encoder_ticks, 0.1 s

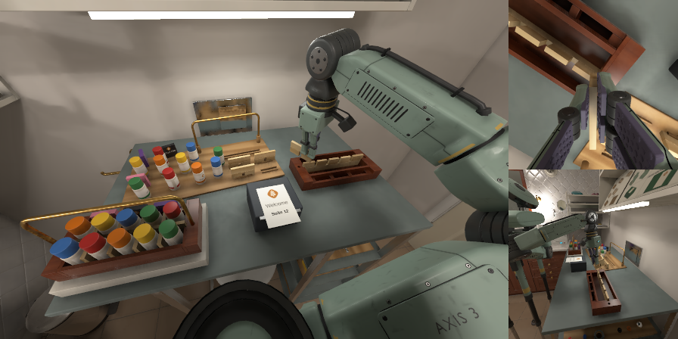R joints 88 111 -65 107 108 -102 -12, 621 -231 118, 14 -11 -98, -59 79 -17, 7. Torso joints 618. Base. Head -8 43. Camera 238 -11 420, 72 -10 -68, -13 -99 0
3051,3307,1309,3261,3280,889,1911,7,618,0,0,2048,1960,2538

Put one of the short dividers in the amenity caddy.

3076,3313,1308,3273,3274,905,2000,0,618,0,0,2048,1961,2538
